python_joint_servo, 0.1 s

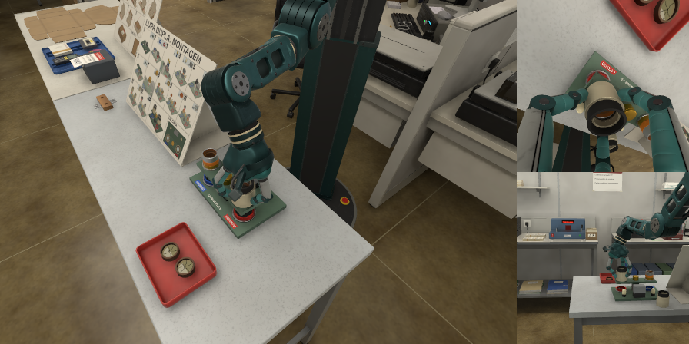R joints 14 36 55 30 -87 99, 568 -91 102, -8 -16 -98, -38 -91 18, 49, tips 0 -34 151, 29 17 152, -27 16 152. Torso joints 830. Base. Camera 939 77 588, -65 -23 -73, -35 94 1
arm.servo_j([0.241, 0.634, 0.965, 0.516, -1.523, 1.728])
arm.gripper.move(0.049)
arm.move_thumb(0.000, -0.034, 0.151)
arm.move_index(0.029, 0.017, 0.152)
arm.move_middle(-0.027, 0.016, 0.152)
torso.move(0.830)
base.move(0.000, 0.000, 0.000)

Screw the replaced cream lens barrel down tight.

arm.servo_j([0.231, 0.583, 1.057, 0.451, -1.360, 2.100])
arm.gripper.move(0.035)
arm.move_thumb(0.000, -0.030, 0.150)
arm.move_index(0.023, 0.013, 0.150)
arm.move_middle(-0.022, 0.014, 0.150)
